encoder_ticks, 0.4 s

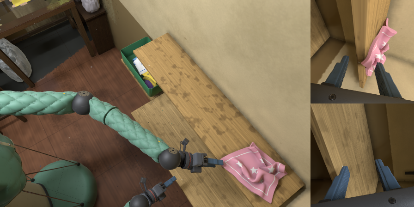R joints -8 29 7 115 24 -35 -84, 728 -471 864, 95 4 -31, 31 1 95, 50. L joints 68 -17 -71 61 7 -46 -37, 895 -535 1119, 77 -56 -31, 25 -19 95, 50. Torso joints 743. Base. Camera 595 -554 2079, 23 37 -90, 83 -55 -2
1952,2374,2132,3358,2324,1649,1098,50,2822,1849,1245,2746,2129,1527,1632,50,743,0,0,2048

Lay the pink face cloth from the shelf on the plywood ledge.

1952,2374,2132,3359,2323,1649,1098,50,2828,1824,1247,2683,2129,1564,1629,50,743,0,0,2048
